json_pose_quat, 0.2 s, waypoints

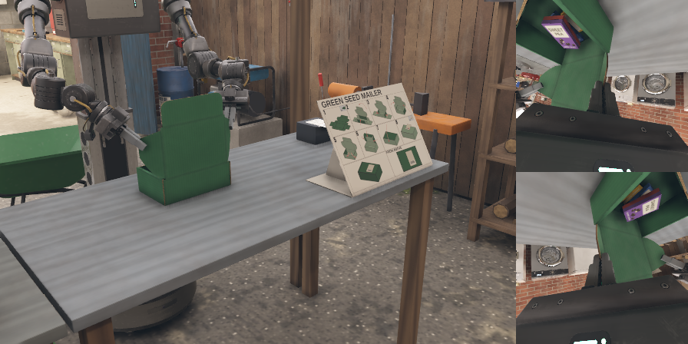R 719 -211 182, 51 57 -64, -74 67 0, 3. L 706 89 183, 56 -52 -64, 68 73 0, 3. Base. Camera 1961 -754 574, -75 57 -34, 61 79 -2
{"right": {"position": [0.719, -0.211, 0.182], "rotation": [0.386, -0.368, 0.828, 0.174], "gripper": 0.003}, "left": {"position": [0.706, 0.089, 0.183], "rotation": [0.393, 0.331, 0.844, -0.156], "gripper": 0.003}, "base": [0.000, 0.000, 0.000]}

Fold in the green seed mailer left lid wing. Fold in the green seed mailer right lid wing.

{"right": {"position": [0.719, -0.212, 0.181], "rotation": [0.386, -0.366, 0.829, 0.172], "gripper": 0.007}, "left": {"position": [0.706, 0.091, 0.182], "rotation": [0.396, 0.327, 0.844, -0.152], "gripper": 0.005}}
